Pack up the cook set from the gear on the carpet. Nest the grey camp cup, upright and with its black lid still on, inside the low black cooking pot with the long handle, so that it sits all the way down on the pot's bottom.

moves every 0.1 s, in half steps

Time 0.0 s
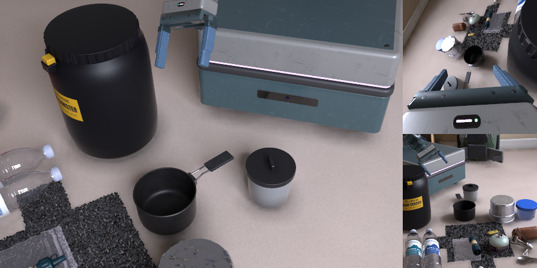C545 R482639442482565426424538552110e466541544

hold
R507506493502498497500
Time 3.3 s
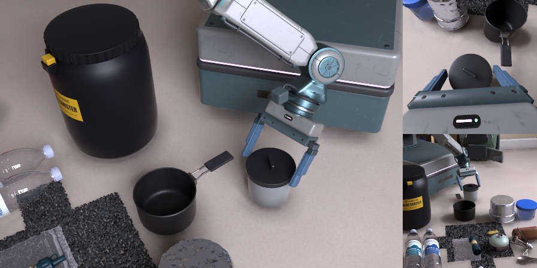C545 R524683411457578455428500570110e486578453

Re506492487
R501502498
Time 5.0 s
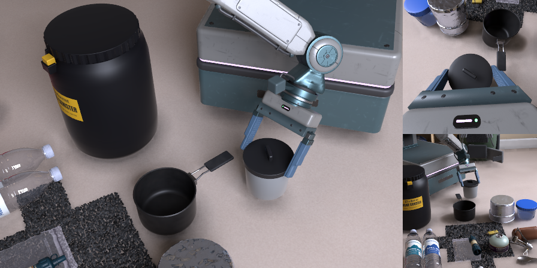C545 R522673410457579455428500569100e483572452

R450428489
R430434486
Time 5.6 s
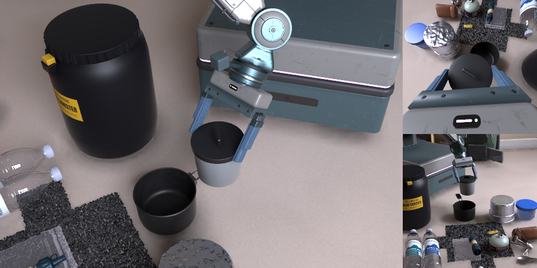C545 R496658405457579455428500569100e470548462

R400492481
R402498482
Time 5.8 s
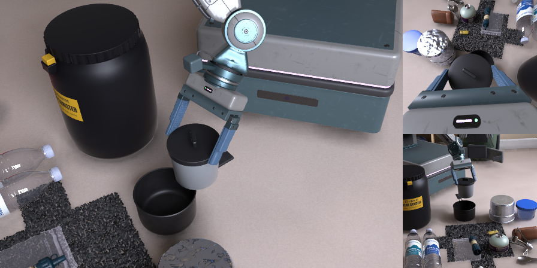C545 R484657403457579455428500569100e468544465

R413502484
R429504488
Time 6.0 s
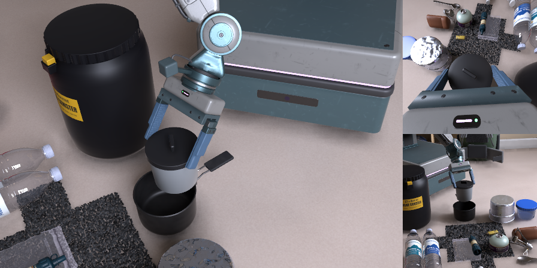C545 R475658401457579455428500569100e467541468

R449506491
R466506494
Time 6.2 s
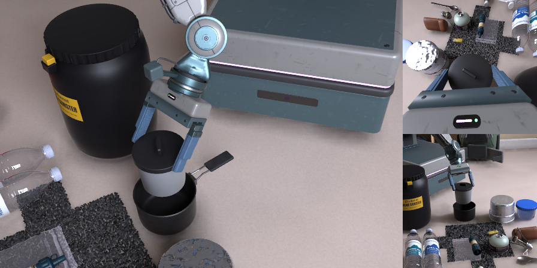C545 R470658400457579455428500569100e466541469

R483504496
hold
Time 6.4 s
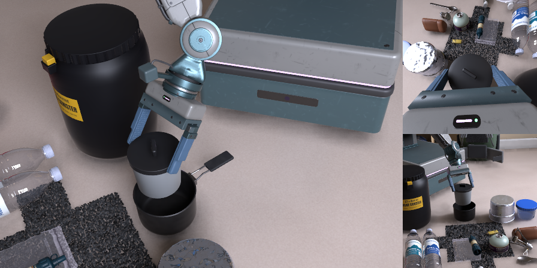C545 R469659400457579455428500569100e466541470

hold
hold
R507514500
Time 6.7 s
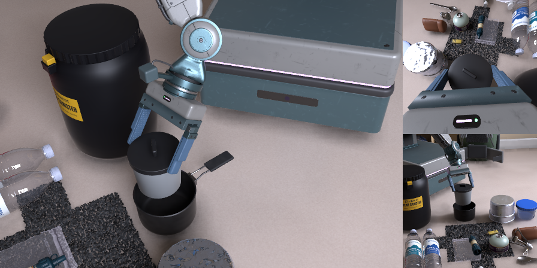C545 R469659400457578455428500569100e466541470

R512530500
R510548499
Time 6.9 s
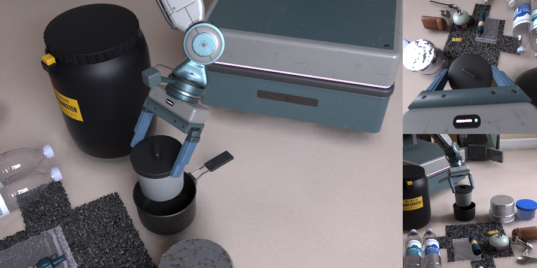C545 R470662400457579455428500569100e466544469

R506560499
R504562500
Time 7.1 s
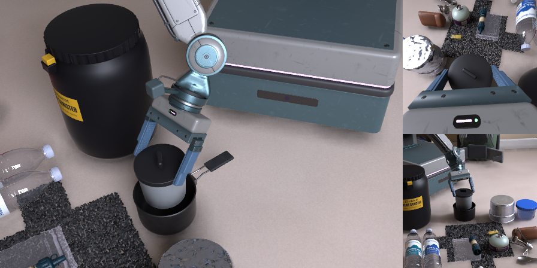C545 R471667400457579455428500569100e467551468

R503556499
R500546500
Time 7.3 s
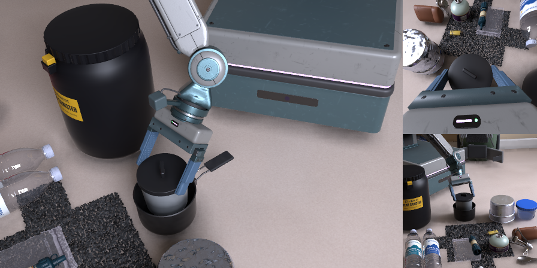C545 R471675400457579455428500569100e469556468

R500534500
R500524500
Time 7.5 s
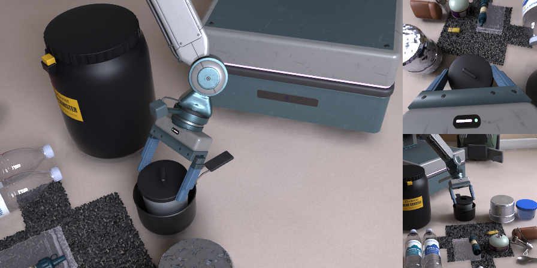C545 R471679400457578455428500569100e470560468

R502518501
R500512500
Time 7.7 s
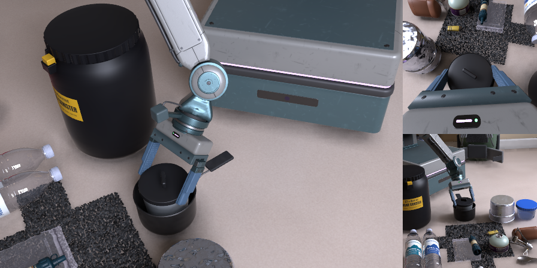C545 R471681400457578455428500570100e470562468

R500508500
R500504500
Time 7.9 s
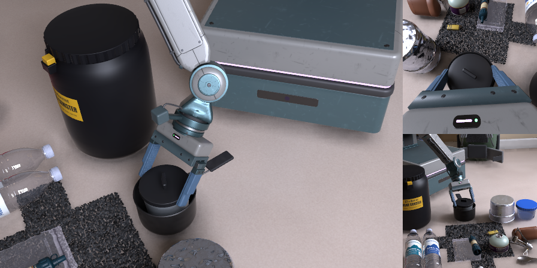C545 R471682400457578455428500569100e470563468

hold
hold
R500500500
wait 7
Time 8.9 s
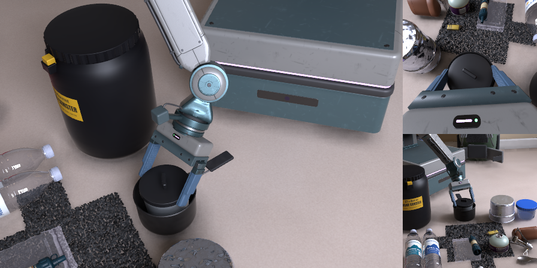C545 R471682400457578455428500569100e470563468

R500500500500500500510
hold
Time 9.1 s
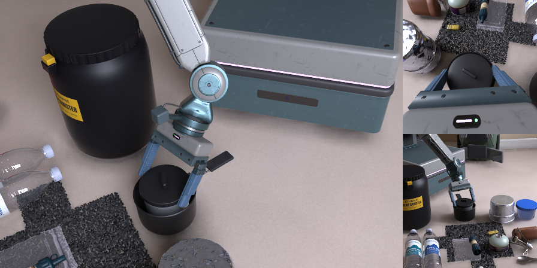C545 R471682400457578455428500569110e470563468

hold
hold
R500496500
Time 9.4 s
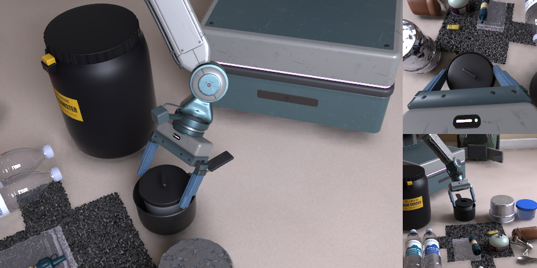C545 R471682400457578455428500569110e470563468

R502482504
R507464507
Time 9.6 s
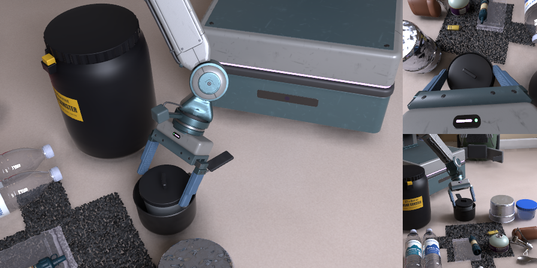C545 R471680400457578455428500569110e470561468

R513444513
R517426521503500499500
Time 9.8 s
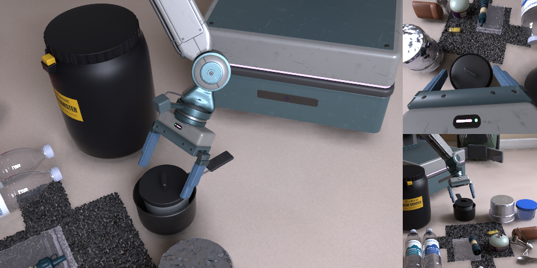C545 R473674401457578455428500569110e468556469

R524418525504500498500
R526422526504500498500
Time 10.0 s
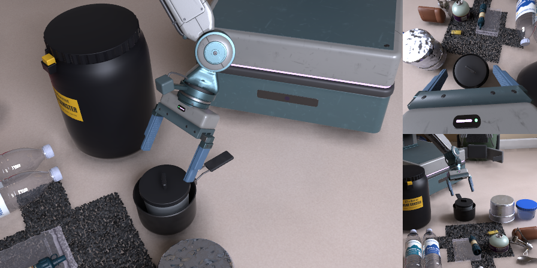C545 R476665404458579456428500569110e466548470

R522436524502500497500
R517454518
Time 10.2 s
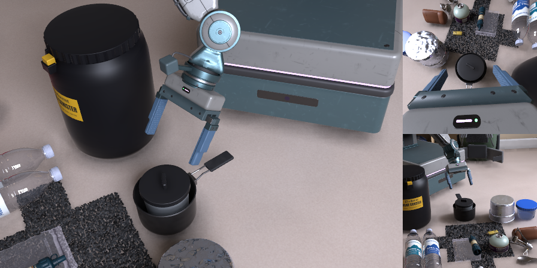C545 R478658407459580457428500569110e465542472

R508478510
hold
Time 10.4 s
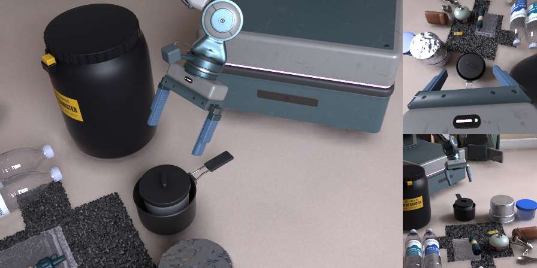C545 R479655408459580457428500569110e465539473

R500500500
hold
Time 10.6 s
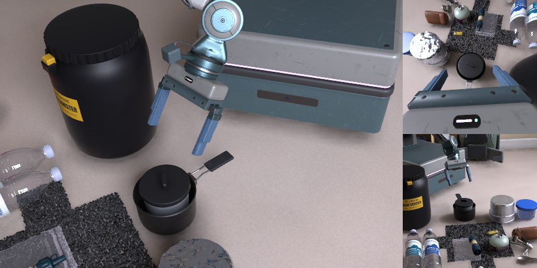C545 R479655408459580457428500569110e465539473

hold
hold
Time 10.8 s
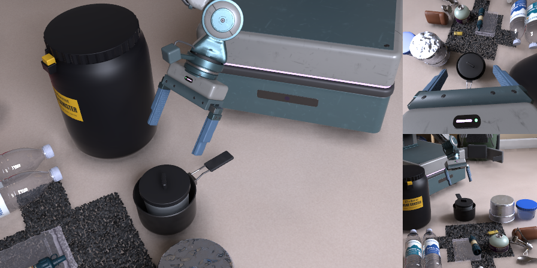C545 R479655408459580457428500569110e465539473

hold
hold
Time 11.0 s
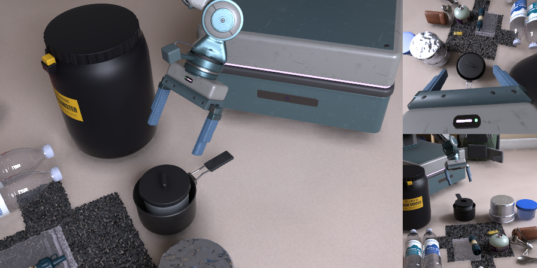C545 R479655408459580457428500569110e465539473

hold
hold
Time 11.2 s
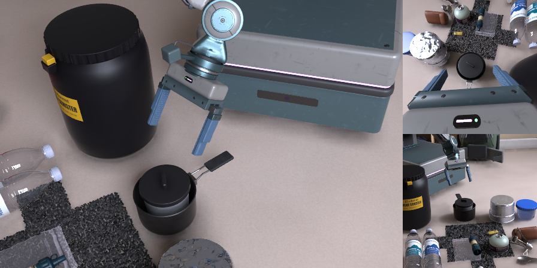C545 R479655408459580457428500569110e465539473

done
